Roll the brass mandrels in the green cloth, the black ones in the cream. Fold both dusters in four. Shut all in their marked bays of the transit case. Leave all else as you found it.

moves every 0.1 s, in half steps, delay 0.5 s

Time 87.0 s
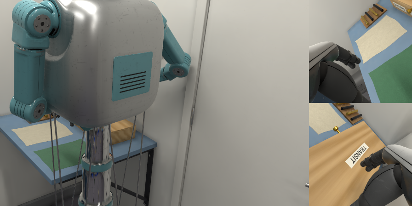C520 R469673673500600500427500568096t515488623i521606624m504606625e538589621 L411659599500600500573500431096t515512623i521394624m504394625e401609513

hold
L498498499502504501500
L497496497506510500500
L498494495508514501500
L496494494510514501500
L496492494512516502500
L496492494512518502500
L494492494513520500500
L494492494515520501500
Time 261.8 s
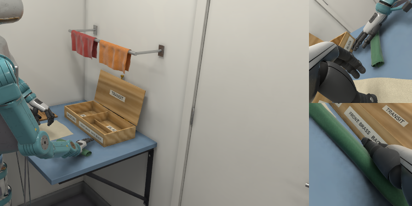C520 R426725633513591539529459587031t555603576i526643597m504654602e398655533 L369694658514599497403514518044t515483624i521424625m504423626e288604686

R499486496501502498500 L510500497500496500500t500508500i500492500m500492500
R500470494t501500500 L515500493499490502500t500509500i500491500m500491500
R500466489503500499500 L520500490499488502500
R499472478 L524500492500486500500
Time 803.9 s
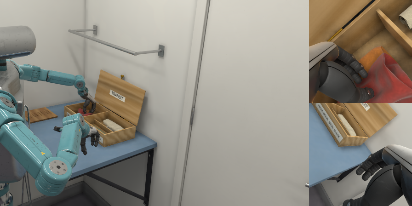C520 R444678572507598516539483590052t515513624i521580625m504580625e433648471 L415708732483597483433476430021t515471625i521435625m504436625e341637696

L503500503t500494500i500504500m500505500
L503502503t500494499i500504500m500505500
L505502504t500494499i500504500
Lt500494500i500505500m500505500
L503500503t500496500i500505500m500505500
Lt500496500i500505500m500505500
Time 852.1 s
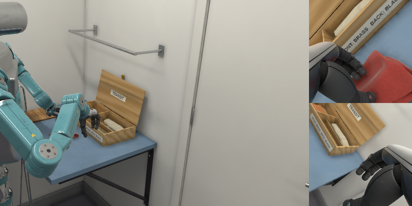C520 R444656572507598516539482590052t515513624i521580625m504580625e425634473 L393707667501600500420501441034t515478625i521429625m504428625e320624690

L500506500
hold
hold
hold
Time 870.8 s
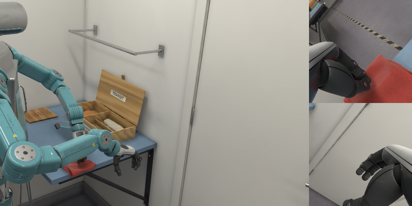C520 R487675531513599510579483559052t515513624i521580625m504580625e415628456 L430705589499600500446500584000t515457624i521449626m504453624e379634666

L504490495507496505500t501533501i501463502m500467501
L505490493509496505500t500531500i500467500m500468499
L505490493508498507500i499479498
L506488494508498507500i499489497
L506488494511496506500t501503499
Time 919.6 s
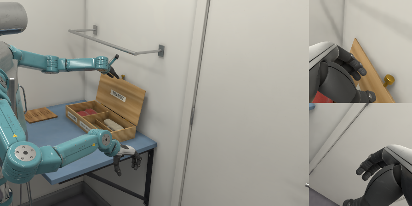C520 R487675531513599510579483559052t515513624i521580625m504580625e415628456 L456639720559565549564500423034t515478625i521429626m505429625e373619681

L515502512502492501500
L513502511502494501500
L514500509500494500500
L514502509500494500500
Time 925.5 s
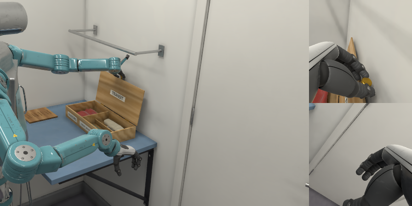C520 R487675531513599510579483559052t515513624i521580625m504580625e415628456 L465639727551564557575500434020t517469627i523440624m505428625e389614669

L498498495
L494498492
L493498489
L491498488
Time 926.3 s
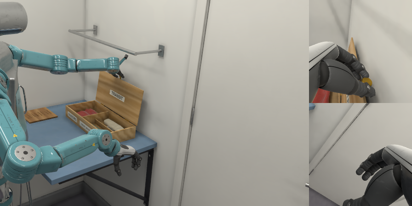C520 R487675531513599510579483559052t515513624i521580625m504580625e415628456 L463639725551564557575500434020t517469628i523439624m505428625e387615671

L488500487e490500511
L488500487
L488500487
L489500488
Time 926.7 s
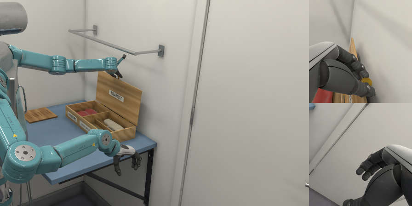C520 R487675531513599510579483559052t515513624i521580625m504580625e415628456 L460639723551564557575500434020t517469628i523439624m505428625e384616673

L491500490
L494500492
L498500495
hold
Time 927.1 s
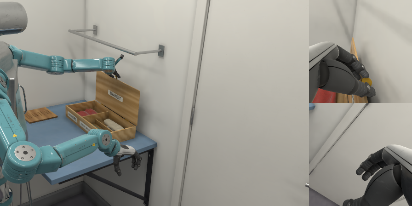C520 R487675531513599510579483559052t515513624i521580625m504580625e415628456 L457638721551564557575500434020t517469628i523439624m505428625e381617675

hold
Lt500497500i499505499
Lt500499500i500502500
Lt500501500i500499500
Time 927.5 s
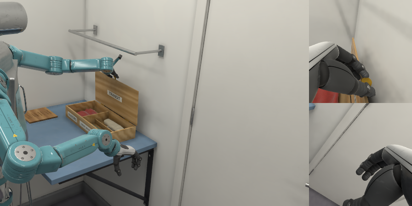C520 R487675531513599510579483559052t515513624i521580625m504580625e415628456 L455638719551564557575500434020t517469628i523439624m505428625e379618677

Li500499500m500498500
Lt500502500i500498499m500497500
Lt500503499i500498499m500496500
Lt500505498i500494500m500494500
Lt499509497i499487501m500490500
Lt498513497i499485501m500488500
Lt498509498i499490501m500492500
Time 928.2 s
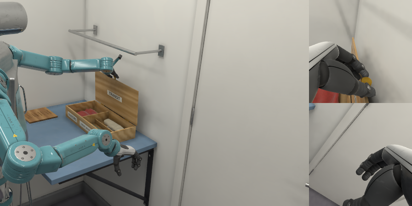C520 R487675531513599510579483559052t515513624i521580625m504580625e415628456 L455638719551564557575500433022t517470628i523437625m505428625e379618677

Lt499504499i499497500m500498500
Lt499499500i499502500m500502500
Li499503500m500504500
Li500504500m500504500
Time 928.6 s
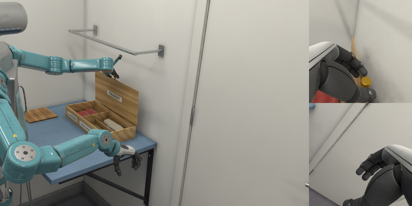C520 R488675531513599510579483559052t515513624i521580625m504580625e415628456 L455638719551564557575500433037t517476626i523428625m504419625e379618677

Lm500505500
Lm500505500
Lm500505500
Lm500505500
Lm500504500
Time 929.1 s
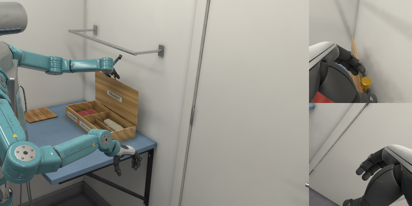C520 R488675531513599510579483559052t515513624i521580625m504580625e415628456 L455638719551564557575500433047t515481624i521423625m504416625e379618677

hold
hold
L500500500500504500500
L499500502499508502500
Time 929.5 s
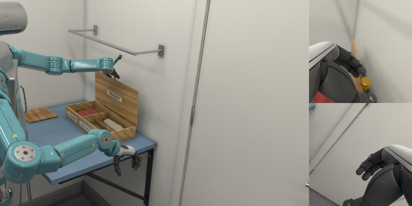C520 R488675531513599510579483559052t515513624i521580625m504580625e415628456 L455638719551564557575500434042t515481625i521426625m504421626e379618677

L501498504497512501500
L501498503497514501500
L501498503497514503500
L501498504497516503500
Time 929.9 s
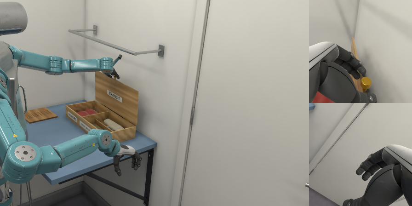C520 R488675531513599510579483559052t515513624i521580625m504580625e415628456 L455638719551564557574500433040t515481625i521426625m505425625e379618677

L501498504497516501500
L501496504499514502500
L501496503499512502500
L501498503499510502500
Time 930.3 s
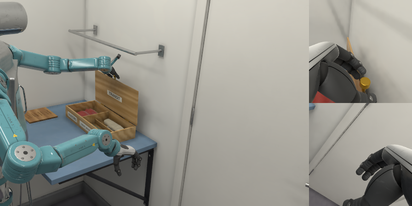C520 R487675531513599511579483559052t515513624i521580625m504580625e415628456 L456638719555566551568500427040t515481625i521426625m505425625e376618679

L499500502499506502500
L500500500
hold
hold
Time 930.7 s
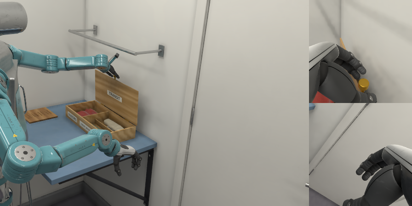C520 R487675531513599511579483559052t515513624i521580625m504580625e415628456 L456637720559567544560500420040t515481625i521426625m505425625e372618682

L500502500t500495500i500505500m500505500
L498504499
L498504499t500495500i500505500m500505500
L498502499t500495500i500505500m500505500
Lt500495500i500505500m500505500
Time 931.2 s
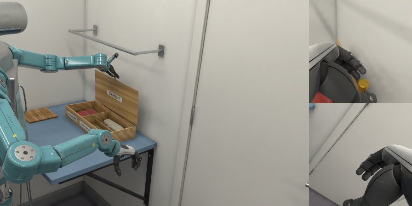C520 R488675531513599510579483559052t515513624i521580625m504580625e415628456 L456637720560568542557500418040t515481625i521426625m505425625e371618683

Lt500495500i500505500m500505500
Lt500495500i500505500m500506500
Lt500495500i500505500m500505500
Lt500495500i500505500m500506500
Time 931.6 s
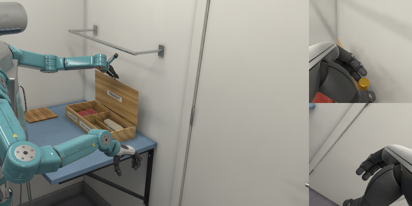C520 R487675531513599510579483559052t515513624i521580625m504580625e415628456 L456638720560568542557500418030t515476625i521431625m505430625e370618683

Lt500495500i500505500m500506500
Lt500496499i499502499m500502499
Lt501489497i499506498m500503498
Lt501483494i499510496m500504497
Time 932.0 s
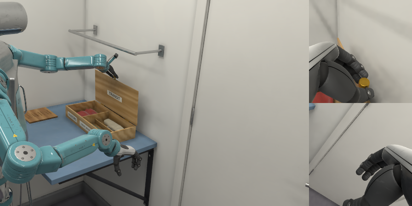C520 R488675531513599510579483559052t515513624i521580625m504580625e415628456 L456638720560568542557500418018t515470625i521437625m505437626e370618683

L500500500t502482493i499512496m500506497
Lt502481493i499513495m500507497
Lt501485495i499511496m500506498
Lt501488496i500509497m500505498
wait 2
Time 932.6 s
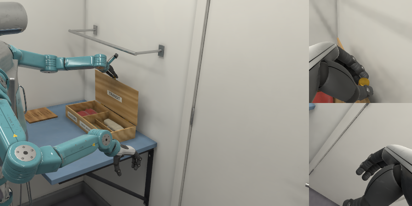C520 R488675531513599510579483559052t515513624i521580625m504580625e415628456 L456638720560568542557500418011t515466624i521440625m504440625e370618683

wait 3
L497498501
hold
Lt501486496i499509497
Lt502484495i499510497m501505498
L496500499t502482494i499512496m501506498
L491500495500502500500
L487500493
L484500490499502502500m500506497
L482500490497502503500
L481500487497504503500
L481502487499504502500e481496512
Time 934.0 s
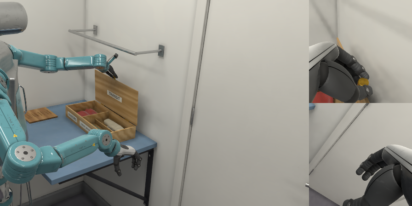C520 R488675531513599510579483559052t515513624i521580625m504580625e415628456 L456638720560568542557500418010t515466624i522441625m504441625e370618683

L479502486499504502500
L479502486499504502500
L479504486499504502500
L479504486500504500500
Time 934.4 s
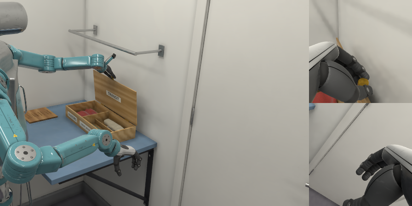C520 R488675531513599511579483559052t515513624i521580625m504580625e415628456 L453638717560569540555500417010t515466624i522442625m504441625e367619684

L478506484501504498500
L477506486
L479506486503502499500
L482506490503502497500i499508497m501507497
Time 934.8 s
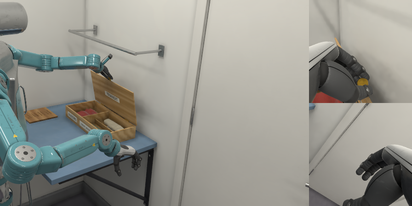C520 R488675531513599511579483559052t515513624i521580625m504580625e415628456 L449639714561570537552500415009t515466624i522443625m504441625e363619687

L482506490
L484504490501502498500
L486504491501502498500
L489502494
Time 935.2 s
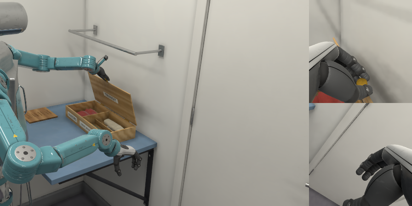C520 R488675531513599511579483559052t515513624i521580625m504580625e415628456 L445641711563569536550500413008t515466624i522444625m504441625e358620688

hold
hold
hold
L499498502
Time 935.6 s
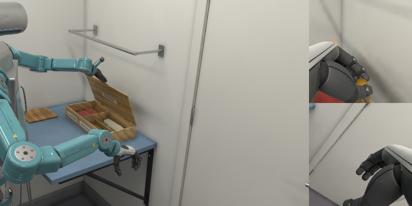C520 R488675531513599511579483559052t515513624i521580625m504580625e415628456 L441642708565567536549500413008t515466624i522444625m504441626e355621689

L501496504499500502500
L504494506499500504500
L509494505496500505500t501492497m500503499
L511496506496500505500t501491497i499506498m500501500
L509496505498500506500t500507503i500497502m500498502
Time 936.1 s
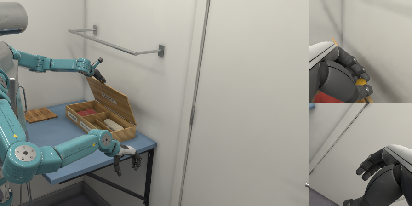C520 R488675531513599510579483559052t515513624i521580625m504580625e415628456 L440643707565567536548500412008t515466624i522445624m504441626e354621689

L505498504t500503503i500500502m500501502
L502500501t500502502i500501501
Lt500498501i500504500m500503501
L497502497502502501500t500505500i500495500m500494500
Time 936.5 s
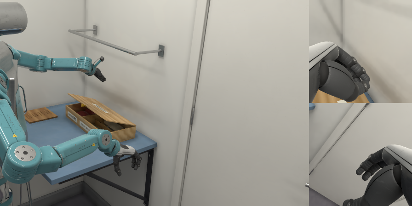C520 R487675531513599510579483559052t515513624i521580625m504580625e415628456 L441641709563569535549500413000t516457621i521447623m504447623e355621689

L489508490505506504500t500511500i500489500m500488500
L483514483506510506500t500516500i500482500m500486499
L478520478508512507500t500519500i500481500m500485500
L475520474510514508500t500519500i500481500m500483500
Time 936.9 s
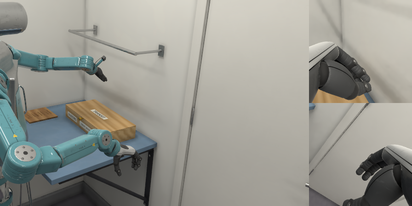C520 R487675531513599510579483559052t515513624i521580625m504580625e415628456 L442641709562571534549500413000t515460624i521447625m504448625e357620689

L474522472512516508500t500519500i500482500m500481501
L472524471512516508500t500517500i500483500m500480500
L471526469514516509500t500512500i500489500
L470528466513518511500
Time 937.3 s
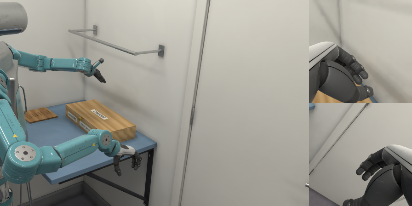C520 R487675531513599511579483559052t515513624i521580625m504580625e415628456 L440643707561572534544505410020t515471624i521435625m504436625e354621689

L469530468515520512500
L470530466515520512500
L468530465515520512500
L468532465515522512500e477494505
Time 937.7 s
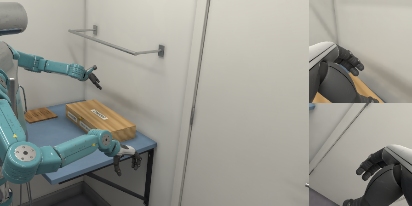C520 R487675531513599511579483559052t515513624i521580625m504580625e415628456 L434648700561572533532516407064t515493625i521412626m504414625e348621691

L468534463515522512500
L468532463515522512500
L467534461517522512500
L469534462517522512500
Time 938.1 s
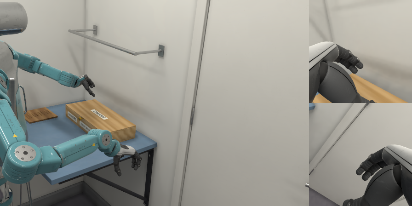C520 R487675531513599511579483559052t515513624i521580625m504580625e415628456 L427655693559574533517528406073t515497625i521410626m504409625e342622691

L472534460517522512500
L473534461517522512500
L474536459517522512500
L474536459515522512500
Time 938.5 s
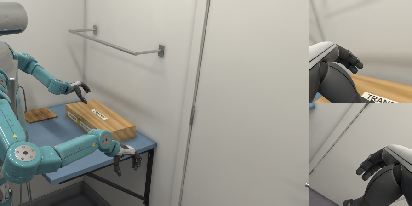C520 R488675531513599511579483559052t515513624i521580625m504580625e415628456 L420662685558575532498540409073t515497625i521410626m504409625e337622692

L476534460515522512500
L478532460515520512500
L480532461515520512500
L482532462515520512500
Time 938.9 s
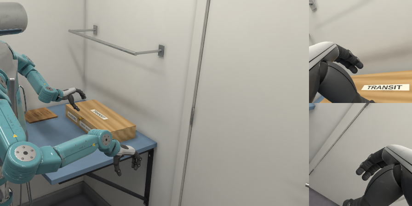C520 R488675531513599510579483559052t515513624i521580625m504580625e415628456 L413669676556576532479551416073t515497625i521410626m504409625e334625691

L483532464515520512500e505512493
L485528465513518511500
L487526466512518508500
L486528468512516508500
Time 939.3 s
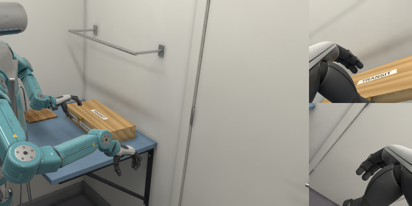C520 R487675531513599510579483559052t515513624i521580625m504580625e415628456 L408677667555577532462557428073t515497625i521410626m504409625e333628689

L487526472512516508500
L488522474510514508500
L490520475510512508500
L493518478508510507500
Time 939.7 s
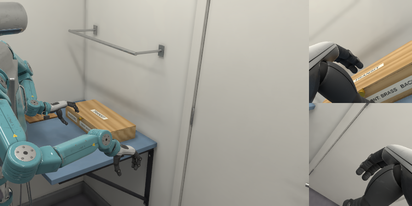C520 R488675531513599510579483559052t515513624i521580625m504580625e415628456 L405683659553578533447561441073t515497625i521410626m504409625e333632687

hold
L499502497499502502500
hold
hold
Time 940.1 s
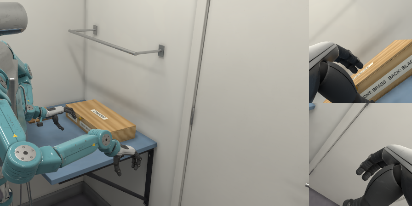C520 R487675531513599510579483559052t515513624i521580625m504580625e415628456 L402688653552578534438562453073t515497625i521410626m504409625e333635685

hold
hold
hold
hold
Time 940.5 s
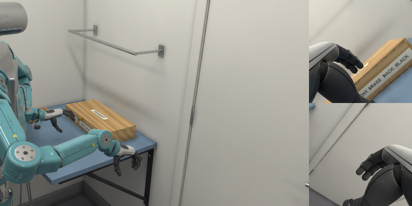C520 R487675531513599510579483559052t515513624i521580625m504580625e415628456 L401690651551579534434561456073t515497625i521410626m504409625e333636684

hold
hold
hold
hold
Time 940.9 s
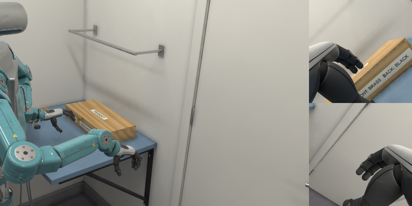C520 R488675531513599510579483559052t515513624i521580625m504580625e415628456 L401690651551579534434561456073t515497625i521410626m504409625e333636684

hold
hold
hold
hold
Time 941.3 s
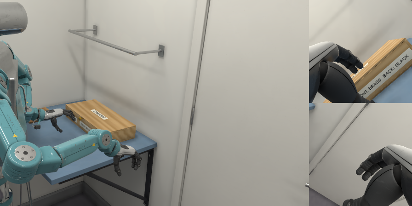C520 R488675531513599510579483559052t515513624i521580625m504580625e415628456 L401690651551579534434561456073t515497625i521410626m504409625e333636684

done
